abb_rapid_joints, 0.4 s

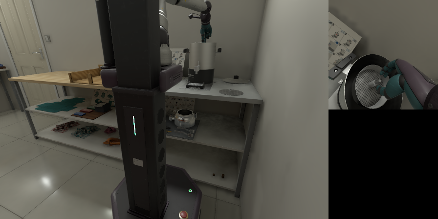R joints -18 45 -57 69 64 54 -45, 706 -106 1085, 3 0 -100, 100 1 3, 32, tips 15 23 124, 23 70 125, 6 71 126, -10 41 65, -22 39 59. Torso joints 664. Base. Camera -594 -298 1044, 86 35 -37, 37 -93 -2
MoveAbsJ [-17.6,45.3,-57.3,68.9,63.7,53.6,-45.3], vmax, fine, tool0;
g_MoveTo 32.0;
Set_thumb [15.0,23.5,124.3];
Set_index [23.4,70.2,125.4];
Set_middle [6.3,70.8,125.7];
Set_ring [-9.6,40.6,65.4];
Set_little [-21.7,39.3,59.2];
Set_torso [663.8];
Set_base [0.0,0.0,0.0];

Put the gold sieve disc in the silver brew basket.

MoveAbsJ [-17.3,44.6,-58.5,66.2,62.2,56.3,-42.9], vmax, fine, tool0;
g_MoveTo 32.3;
Set_thumb [15.1,23.6,124.3];
Set_index [23.4,70.7,125.4];
Set_middle [6.3,70.7,125.7];
Set_ring [-9.7,40.2,65.7];
Set_little [-21.4,39.4,59.2];
